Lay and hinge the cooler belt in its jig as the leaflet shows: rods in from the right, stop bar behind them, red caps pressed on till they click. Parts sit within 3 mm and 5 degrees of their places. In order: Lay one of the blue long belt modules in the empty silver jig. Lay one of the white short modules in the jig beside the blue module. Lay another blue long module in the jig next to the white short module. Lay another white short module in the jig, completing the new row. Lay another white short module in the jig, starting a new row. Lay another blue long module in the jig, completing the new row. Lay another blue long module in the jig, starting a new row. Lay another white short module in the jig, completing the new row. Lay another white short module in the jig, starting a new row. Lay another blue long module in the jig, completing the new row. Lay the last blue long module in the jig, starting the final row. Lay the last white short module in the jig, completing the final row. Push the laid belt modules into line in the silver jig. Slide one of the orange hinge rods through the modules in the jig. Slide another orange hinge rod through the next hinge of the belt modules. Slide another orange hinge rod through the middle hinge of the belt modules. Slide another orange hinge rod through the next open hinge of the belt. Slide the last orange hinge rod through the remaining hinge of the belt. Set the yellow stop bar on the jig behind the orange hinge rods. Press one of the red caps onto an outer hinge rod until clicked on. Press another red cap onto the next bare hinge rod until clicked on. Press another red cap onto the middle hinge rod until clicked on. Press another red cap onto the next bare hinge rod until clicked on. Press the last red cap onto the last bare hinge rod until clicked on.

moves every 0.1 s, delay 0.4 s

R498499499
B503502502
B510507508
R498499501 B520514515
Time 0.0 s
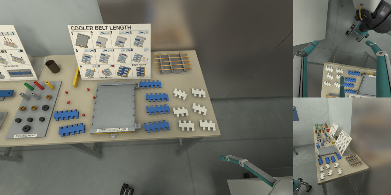C561 R559610239500600500404500529175t500404700i583548700m417548700e585571159 E517560

B530521522
B539528529
B546533535
B550536539
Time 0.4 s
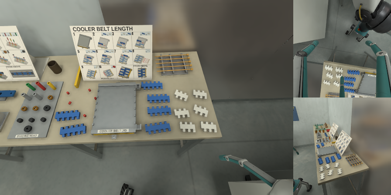C560 R558610239499600500404499529175t500404700i583548700m417548700e583571161 E517560

B553538541
B555539542
B554538541
B551536539
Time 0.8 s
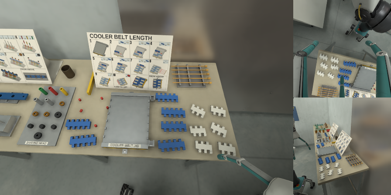C561 R557610239500600500404500529175t500404700i583548700m417548700e583570160 E517560

B546532535
B539528530
B531522524
B522515517
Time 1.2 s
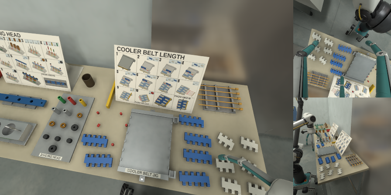C561 R558610238500600500404500529175t500404700i583548700m417548700e585570159 E517560

B511507509
hold
hold
hold
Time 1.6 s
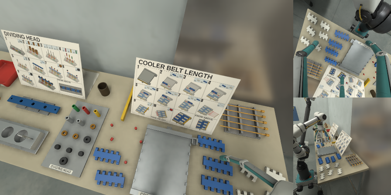C561 R559610238500600500404500529175t500404700i583548700m417548700e587571158 E517560

hold
hold
hold
hold
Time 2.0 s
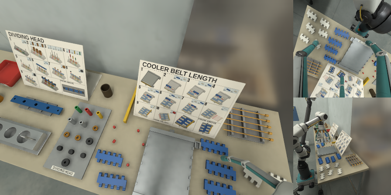C561 R560610238500600500404499529175t500404700i583548700m417548700e586571159 E517560

hold
hold
hold
R498496498e498497497
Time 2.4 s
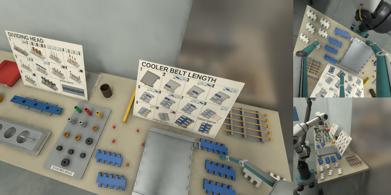C561 R559610239500600500404500529175t500404700i583548700m417548700e585571159 E517560

R498491497e493490493
R497484496501500500500e489481490
R497478496e487474489
R498473497501500499500e487469490
R498469498e490468494
R498466498e494469497
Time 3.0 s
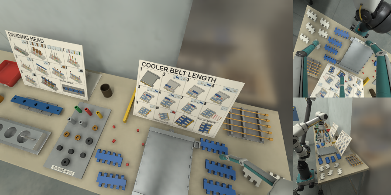C561 R559610240500600500404500529175t500404700i583548700m417548700e583569159 E517560

R498468498e499471499
R499469499e501472499
R499470499e502473499
R499472500501500500500e502473499
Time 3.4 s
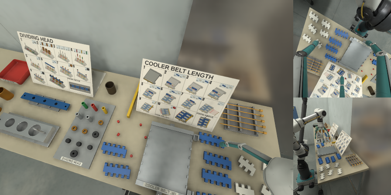C561 R562611251500600501404500529175t500404700i583548700m417548700e582569169 E517560

R499472500e502474499
R498474500e503474499
R498472499e503474500
R498471500e503474501
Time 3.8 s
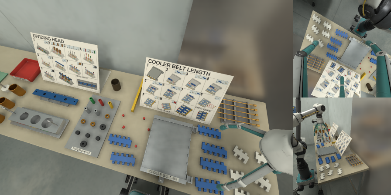C561 R566612264500600501404500529175t500404700i583548700m417548700e586570182 E517560

R499472500e502474501
R499474500e502474501
R499473500e502474501
R499472500500500500500e502474501
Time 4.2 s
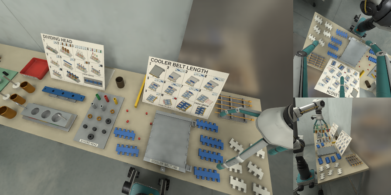C561 R570614276500600501404500529175t500404700i583548700m417548700e589571193 E517560

R498473500e503475502
R498473500e503475502
R498473501e503475501
R499473500500500500500e503475501
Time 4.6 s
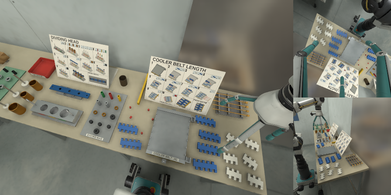C561 R573614287500600501404500529175t500404700i583548700m417548700e592572204 E517560

R499473500e502475501
R499474500e503476501
R499474501e503476502
R499474501500500500500e503476502
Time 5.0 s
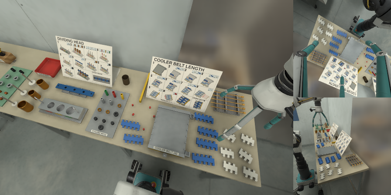C561 R576615295500600501404500529175t500404700i583548700m417548700e595572213 E517560

R499474501e503476502
R498475500e503476501
R498479500e504477500
R498484500e505481500
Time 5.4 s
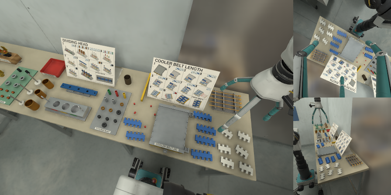C561 R578615302500600501404500529175t500404700i583548700m417548700e597572220 E517560

R499490500e504488500
R499495500500500500500e504495501
hold
hold
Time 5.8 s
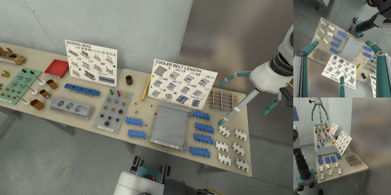C561 R579616308500600500404500529175t500404700i583548700m417548700e599573225 E517560

hold
E498500
E481500
E453500
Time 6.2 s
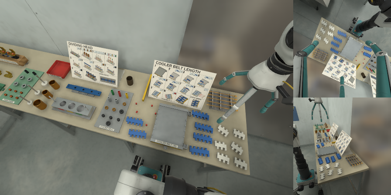C561 R580618309500600500404500529175t500404700i583548700m417548700e599574226 E517560

E427499
E416499
E429499
hold
hold
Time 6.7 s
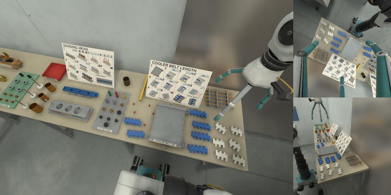C561 R572618317500600500402500519175t500404700i583548700m417548700e600574237 E511560

hold
hold
hold
hold
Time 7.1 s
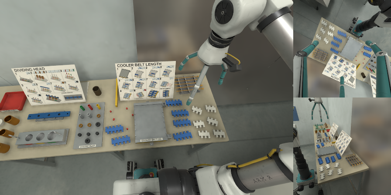C560 R546618333500600500400500492175t500404700i583548700m417548700e595574264 E495560

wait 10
R499503499500495500500t500505500i496498500m504498500e509508508
R499509500499489500500t500510500i491495500m509495500e516514514
R501519502499478500500t500504501i494497502m506497502e522520519
R503528504499469500500t500519504i476486505m524486505e524522520
R503536504499460500500t500503499i498499499m502499499e526525520
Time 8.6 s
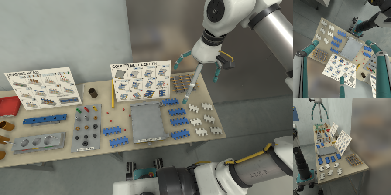C560 R545618334500600500401500489175t500405700i582547700m418547700e595574266 E494560

R503541504498454501500t500500498i502501497m498501497
R503543505498451501500t500498498i502501498m498501498
R503544505498450502500t500499500i503502499m497502499
R503544505499450502500
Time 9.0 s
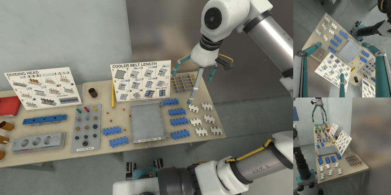C560 R546626335500600499409499459137t500422702i563537703m437537703e601581272 E494560

R503544505499450502500
R503544505499450502500
R503544505498450503500
R503544505498450503500
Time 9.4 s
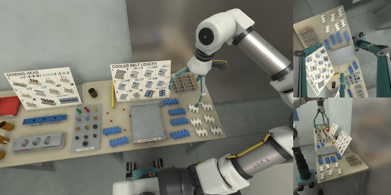C560 R547641337500600496445497417153t500416700i571541700m429541700e608589278 E494560

R504544505499450503500
R504544505499450504500
R503545505499450504500e515532514
R503545505499451504500e514532514
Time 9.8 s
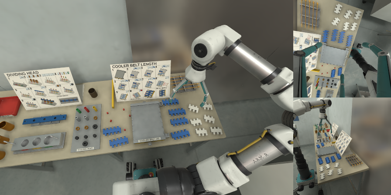C560 R548656339499600494499494400156t500416700i573542700m427542700e613598284 E494560

R503545506499451504500e513531513
R504544505499450505500e511529512
R503544505499450505500e510529511
R503544505499450505500
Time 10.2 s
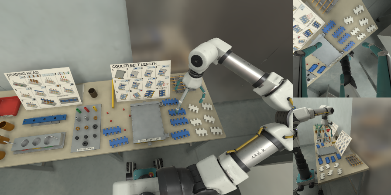C560 R550671341499600492554494416156t500416700i573542700m427542700e617607289 E494560

R503544505499450505500
R503544506499450506500
R504544505499450506500
R504544505499451507500e507527508
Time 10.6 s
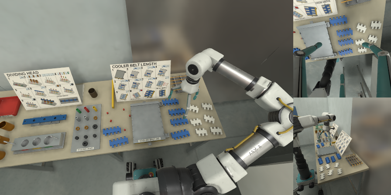C560 R551687343499599490591497459156t500416700i573542700m427542700e620616294 E494560

R504544505499451507500e505524508
R503544505499450507500e501513507
R504544505500450507500e498506506
R504544506500450507500e495502508
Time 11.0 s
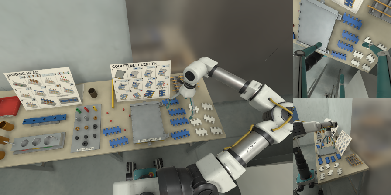C561 R553702345499599487599503515156t500416700i573542700m427542700e621623297 E494560

R504544506500451508500e493503510
R504545506499452508500e493504511
R503544505499454508500e491504513
R502540504500460507500e491503512
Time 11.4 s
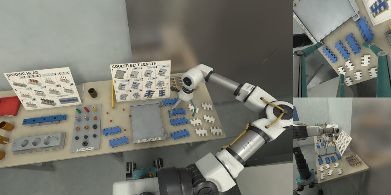C561 R554717347499599485574511566156t500416700i573542700m427542700e620626300 E494560

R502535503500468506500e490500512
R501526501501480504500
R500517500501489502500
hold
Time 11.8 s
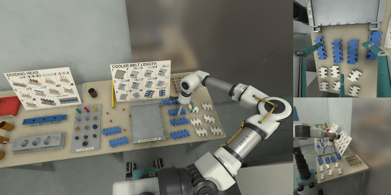C561 R555732349498598483530517594156t500416700i573542700m427542700e616626304 E494560

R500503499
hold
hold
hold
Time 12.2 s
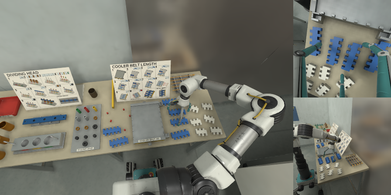C561 R556739350498598483511517598156t500416700i573542700m427542700e614627307 E494560

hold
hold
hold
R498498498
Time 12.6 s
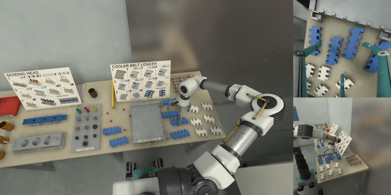C561 R556740350498599483511517598156t500416700i573542700m427542700e615627307 E494560

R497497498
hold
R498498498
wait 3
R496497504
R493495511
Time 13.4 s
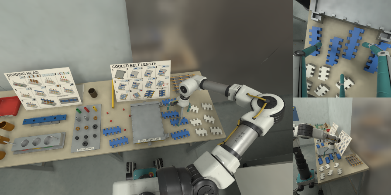C561 R556739349498599483511517598156t500416700i573542700m427542700e614626307 E494560

R487491522
R481488532
R476486540500499500500
R474487542
R477492538
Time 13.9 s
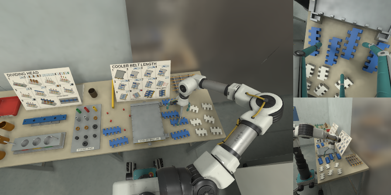C561 R554738353498599483511517598156t500416700i573542700m427542700e612626309 E494560

R482497529
R489502518
R494504508
R498504502
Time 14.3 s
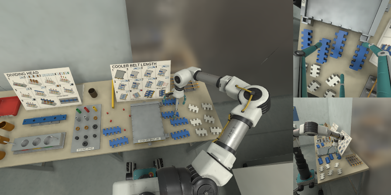C561 R547735366498598482510518598156t500416700i573542700m427542700e602625318 E494560

hold
hold
hold
hold
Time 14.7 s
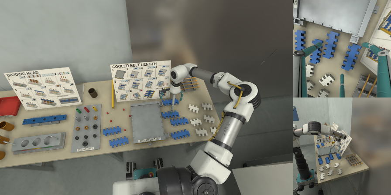C561 R544736371498598482510518598156t500416700i573542700m427542700e598626321 E494560

R499504499
R500509499
R500516499500499499500
R500519499
R500518499
R499514499
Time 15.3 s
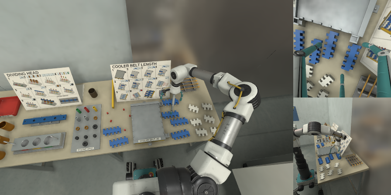C561 R544737371498598483510517598156t500416700i573542700m427542700e598627322 E494560

R499508499
hold
hold
Rt500501500i499499500m501499500
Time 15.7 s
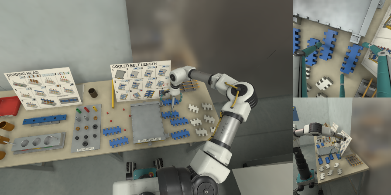C561 R545743371499598482510518598156t500416700i573542700m427542700e597630323 E494560

Rt500504500i497498500m503498500
hold
Rt500503500i497498500m503498500
Rt500503500i497498500m503498500
Rt500501500i498499500m502499500
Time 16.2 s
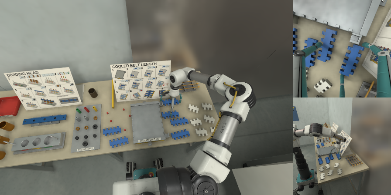C561 R544745371499598483510517598154t500416700i572542700m428542700e596630323 E494560

Rt500505501i493496502m507496502
Rt500505501i491495502m509496502
Rt500506500i490495501m510495501
hold
Rt500502500m509497501
